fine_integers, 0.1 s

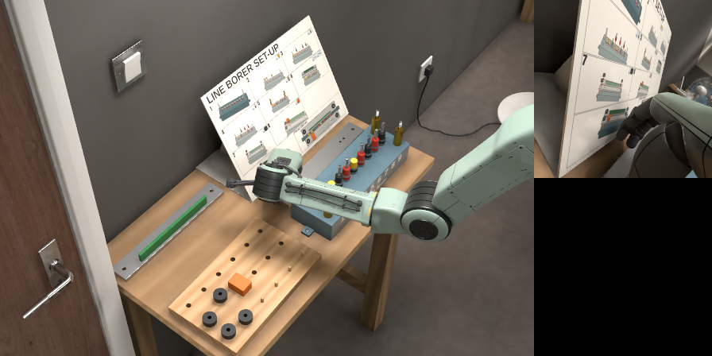R 665 -89 32, 6 -22 -97, 24 -94 23, 60, tips 20 15 149, 31 94 150, 8 94 150, -13 48 79. Base. Camera 72 1035 1426, 33 -59 -73, -87 -49 0
66455,-8944,3178,28850,3677,474,6009,2025,1508,14903,3060,9419,14968,788,9436,14984,-1338,4818,7945,0,0,0

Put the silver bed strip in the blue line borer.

65826,-11930,3069,28816,3671,456,5736,1943,1804,14890,3058,9430,14968,785,9441,14980,-1340,4817,7956,-3,2,-2
